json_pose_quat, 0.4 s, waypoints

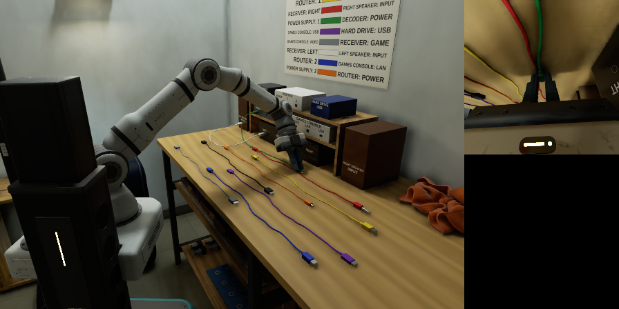R 329 -594 19, -51 -26 -82, 44 -90 0, 11. Base. Camera -763 -423 491, 93 6 -36, 5 -100 -3
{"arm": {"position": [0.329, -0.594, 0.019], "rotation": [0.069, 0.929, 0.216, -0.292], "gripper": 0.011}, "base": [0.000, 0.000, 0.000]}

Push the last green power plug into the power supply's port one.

{"arm": {"position": [0.338, -0.583, 0.059], "rotation": [0.073, 0.930, 0.213, -0.290], "gripper": 0.000}}
